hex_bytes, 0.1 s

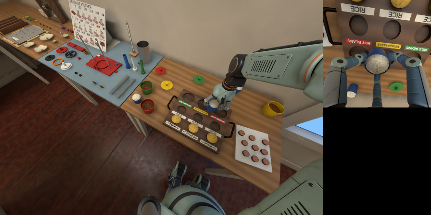R 284 505 299, 0 100 0, -59 1 80, 53, tips 0 -34 146, 30 17 146, -30 18 146. Base. Camera 613, 0 88 48, 100 0 0

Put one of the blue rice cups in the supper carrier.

8F480C820805800858BA3800800800800800800800800800800800800
